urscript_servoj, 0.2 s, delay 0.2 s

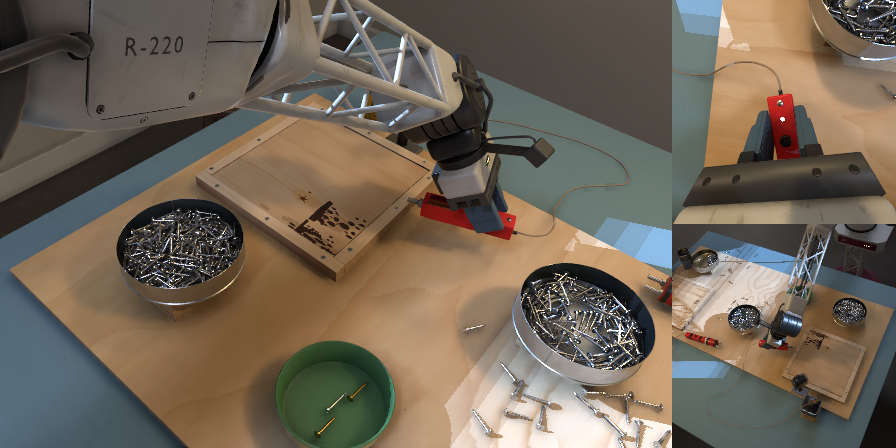R joints -3 45 17 60 -40 54 -83, 1168 -36 65, 19 -52 -84, -94 -33 -1, 28. Camera 571 -215 601, 57 42 -70, 64 -77 6
servoj([-0.0545, 0.7886, 0.3022, 1.0481, -0.7018, 0.9492, -1.4431])
rq_move(180)

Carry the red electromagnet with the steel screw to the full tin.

servoj([-0.0516, 0.6463, 0.2629, 1.2900, -0.9621, 0.7742, -1.3648])
rq_move(255)
